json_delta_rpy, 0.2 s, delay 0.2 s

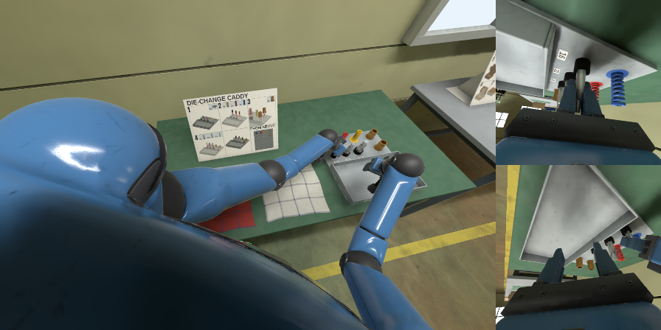R 678 -188 134, 50 0 -86, -2 100 -1, 56. L 780 -41 62, 59 -33 -73, 50 87 0, 15. Base. Camera 89 38 760, 44 30 -84, 55 -83 0

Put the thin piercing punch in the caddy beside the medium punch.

{"left": {"position": {"x": 0.1, "y": 0.6, "z": -0.9}, "grip": 0.41}}
